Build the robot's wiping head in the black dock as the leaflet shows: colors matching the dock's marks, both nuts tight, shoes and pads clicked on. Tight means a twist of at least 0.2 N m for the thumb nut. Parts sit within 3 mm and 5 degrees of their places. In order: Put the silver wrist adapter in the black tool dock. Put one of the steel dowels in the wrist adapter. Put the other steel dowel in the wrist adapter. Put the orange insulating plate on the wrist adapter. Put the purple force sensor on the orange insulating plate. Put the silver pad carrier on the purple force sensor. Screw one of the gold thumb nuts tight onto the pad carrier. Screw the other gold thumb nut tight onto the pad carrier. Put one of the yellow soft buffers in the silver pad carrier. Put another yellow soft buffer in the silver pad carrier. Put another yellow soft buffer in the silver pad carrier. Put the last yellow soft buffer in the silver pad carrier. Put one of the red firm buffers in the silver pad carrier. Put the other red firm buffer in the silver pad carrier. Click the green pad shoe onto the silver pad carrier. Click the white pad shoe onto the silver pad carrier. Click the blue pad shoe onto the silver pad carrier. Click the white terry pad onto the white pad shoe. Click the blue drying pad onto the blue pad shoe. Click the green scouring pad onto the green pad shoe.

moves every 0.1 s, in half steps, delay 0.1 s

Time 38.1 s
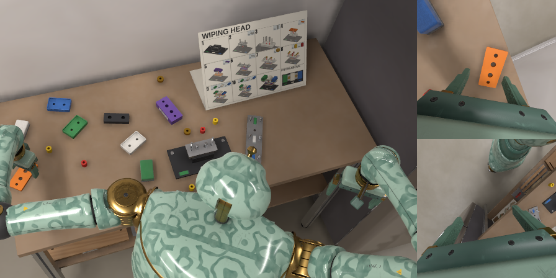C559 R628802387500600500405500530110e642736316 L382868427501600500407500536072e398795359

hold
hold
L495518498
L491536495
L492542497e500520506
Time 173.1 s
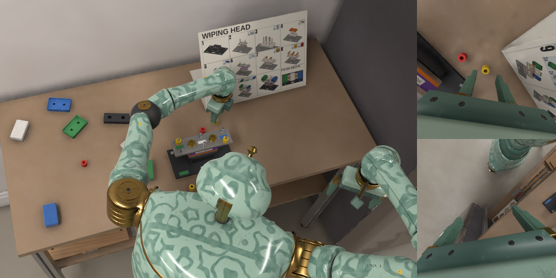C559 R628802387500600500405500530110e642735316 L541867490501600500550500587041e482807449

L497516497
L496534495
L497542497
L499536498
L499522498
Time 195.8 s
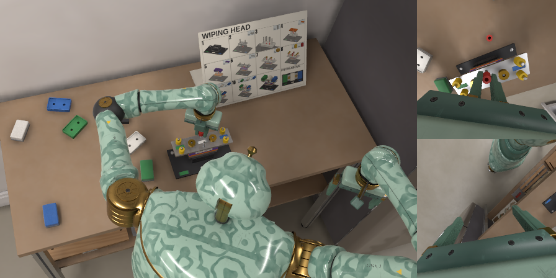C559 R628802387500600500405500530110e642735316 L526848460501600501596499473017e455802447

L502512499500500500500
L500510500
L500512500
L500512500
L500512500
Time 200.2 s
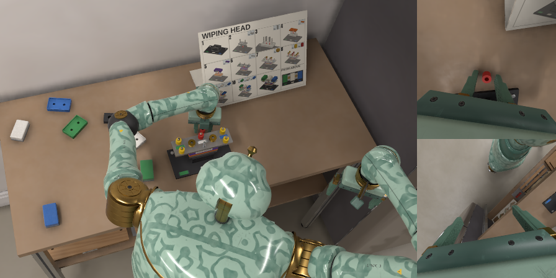C559 R628802387500600500405500530110e642735316 L529875479501600500600499499018e464817446

L500500500
hold
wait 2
L499474498
L498446496500498500500
L499416492501496502500
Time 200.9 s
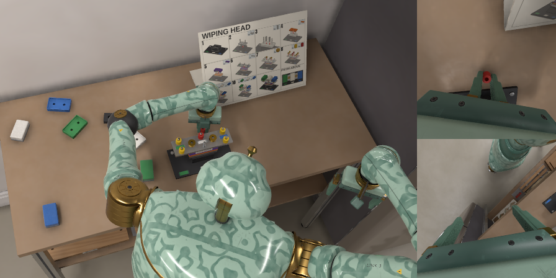C559 R628802387500600500405500530110e642735316 L529870479501600500600499500017e464815446

L501400482
L501392465499496503500
L500396448498496501500
L500410426498494501500
L501426411499494503500
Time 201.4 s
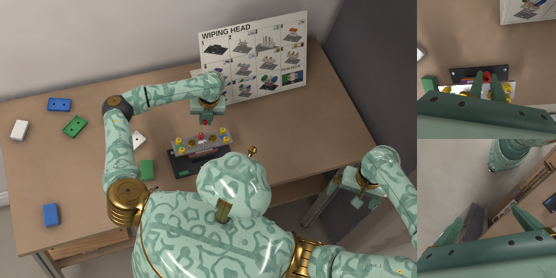C559 R628802387500600500405500530110e642735316 L529845468501600500600499504017e460798449

L500456405499496503500
L501484411498496501500
L499516440
L500532474498498501500
L501528491
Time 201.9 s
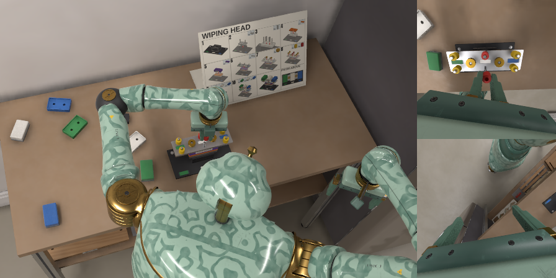C559 R628802387500600500405500530110e642735316 L529844451500600500600500507017e458794449

L501512497
hold
hold
hold
L496500502
L493502503499500498500
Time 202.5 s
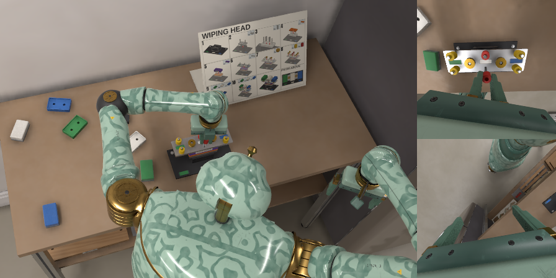C559 R628802387500600500405500530110e642735316 L529844451500600500600500507017e458795449

L494504502
L498508501499498498500e497514497
L500506500500484500500e499508498
L499504498500468500500
L499502498500460500500
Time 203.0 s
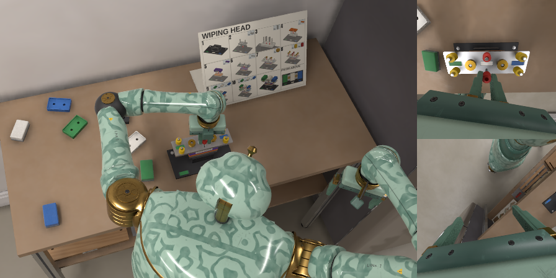C559 R628802387500600500405500530110e643735316 L529846451500600500598500519017e457797448

L500502500500460500500
L500502500500460500500
L502502499500460500500
L499502498500460500500
L500504500500460500500
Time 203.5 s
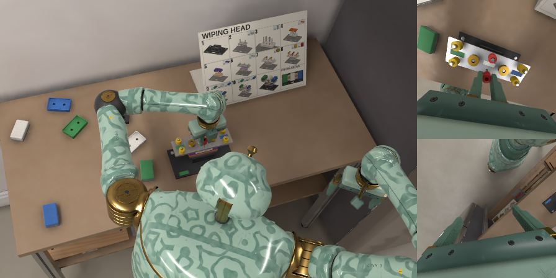C559 R628802387500600500405500530110e643735316 L529846451501600500587500549017e456794448

L500504500500460500500
L499502498500460500500
L499500498500460500500
L499502498498464501500
L498506501498478501500
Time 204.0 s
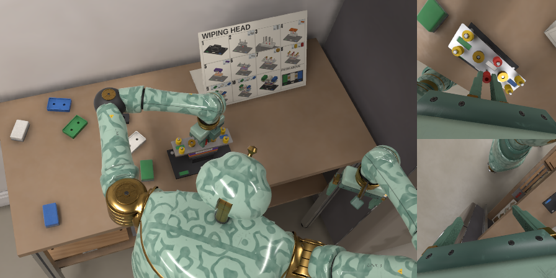C559 R628802387500600500405500530110e643735316 L529847451501600500564499577017e457791449

L497510499500492500500
L499512498
L499512498
L499512498
L499512498
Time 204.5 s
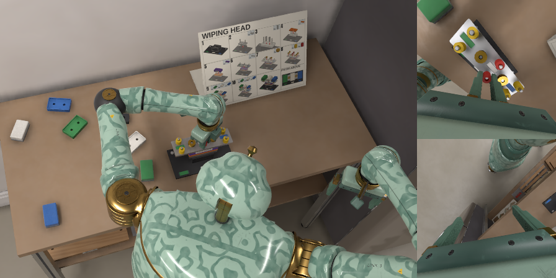C559 R628802387500600500405500530110e643735316 L529850452501600500558499581018e456793449

L499512498
L500512500
L500510500
L500506500
L499502498
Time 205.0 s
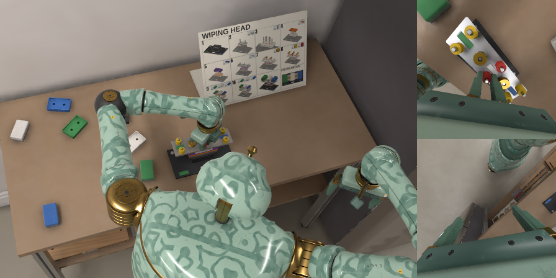C559 R628802387500600500405500530110e643735316 L529853452500600500559500581018e457795448

hold
hold
L499502498500498500509
hold
hold
hold
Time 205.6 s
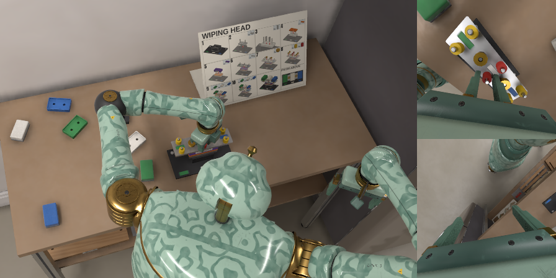C559 R628802387500600500405500530110e643735316 L529853451500600500558500582027e457795448

L500484500
L500458500
L476448505
L436458513
L402482520
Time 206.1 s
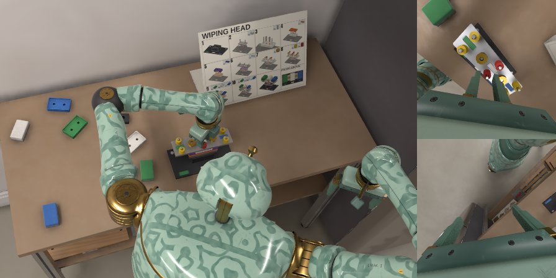C559 R628802387500600500405499530110e643735316 L523845453501600500558499581027e451790447

L387506524
L381522527498498501540
L381526527498496501540
L381526527501498502540
L381528527501498502540
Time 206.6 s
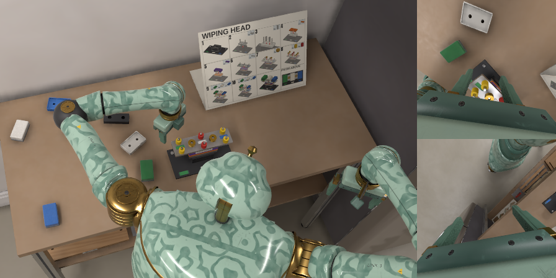C559 R628802387500600500405499530110e643735316 L493849459501600500557500582069e426793433

L383528526501498502533
L383528526501496502500
L383528526
L381526527500498500500
L381526527500498500500
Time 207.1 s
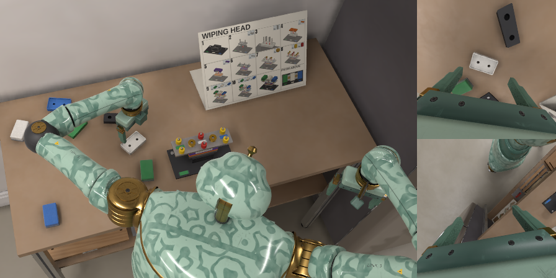C559 R628802387500600500405499530110e643735316 L463857466501600500555500584102e411795416

L383528526
L383528526501498502500
L383526526501496502500
L386526527
L389524525
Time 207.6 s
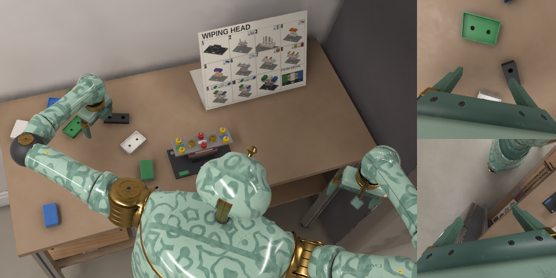C559 R628802387500600500405499530110e643735316 L432864473501600499553500585102e406794408

L405522521503498501500
L429516516
L457510511
L483504505
hold
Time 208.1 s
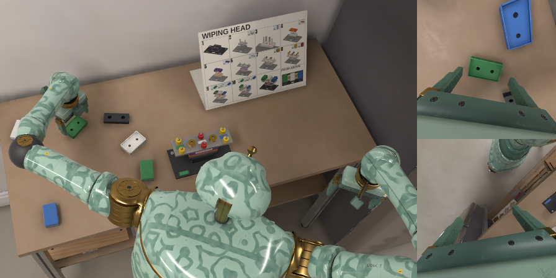C559 R628802387500600500405500530110e643735316 L416868477501600500552500585102e406794408

hold
L500516496
L498534494
L498540494
L499534498
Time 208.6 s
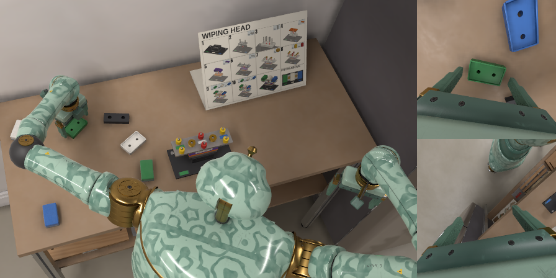C559 R628802387500600500405500530110e643735316 L416873476500600500552500585102e406795408

L500520500
hold
hold
L501498497500500500460
L499498498500500500460
L500500500500500500460
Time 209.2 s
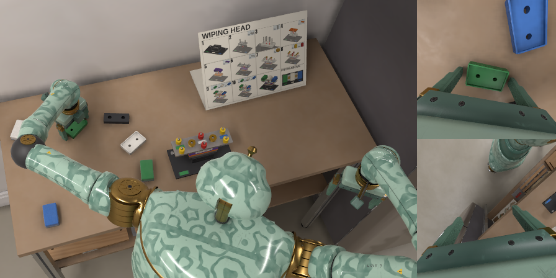C559 R628802387500600500405500530110e643735316 L416876476500600500552500585102e406796408

hold
hold
hold
L500498500500500500460
L499498498500500500490
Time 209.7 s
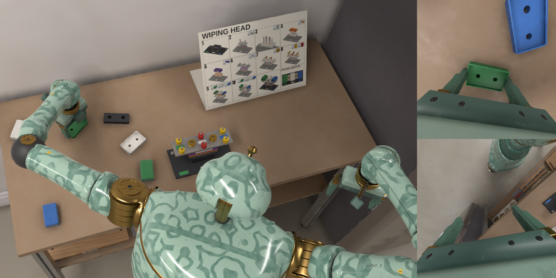C559 R628802387500600500405500530110e643735316 L416876476500600500552500585079e406796409

L500498500500500500490
L500500500500500500490
hold
hold
L499498498
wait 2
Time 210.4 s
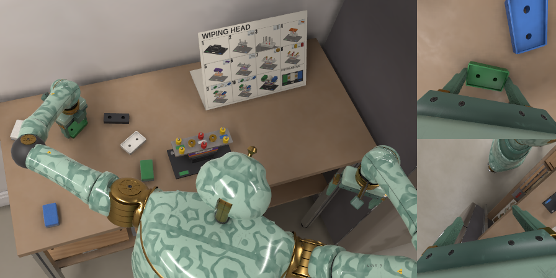C559 R628802387500600500405500530110e643735316 L415876476500600500552500585079e406796409

hold
L509476496500496500500
L525452492500492500500
L556442484500488500500
L583448475500482500500
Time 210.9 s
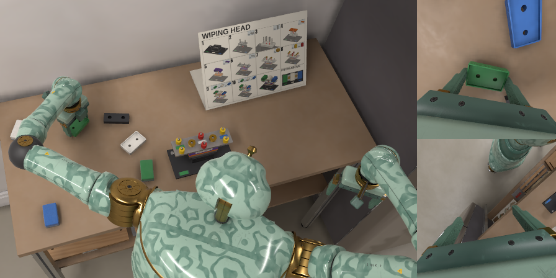C559 R628802387500600500405500530110e643735316 L421868474500600500548500588079e405794406

L600456470499476498500
L606462470499472498500
L608466469497470499500
L608468469497470499500
L608468469497468499500
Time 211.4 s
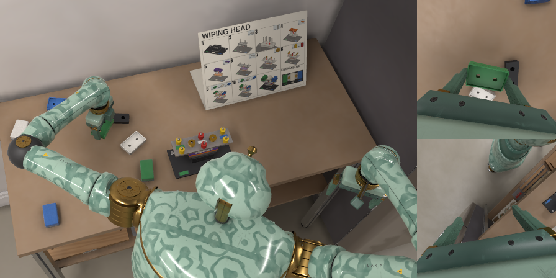C559 R628802387500600500405500530110e643735316 L450858466500600501522499597079e406794408

L608468467499468498500e524498542
L606468468499468498500
L606468468499468498500
L606470468497468499500
L606468468498468501500
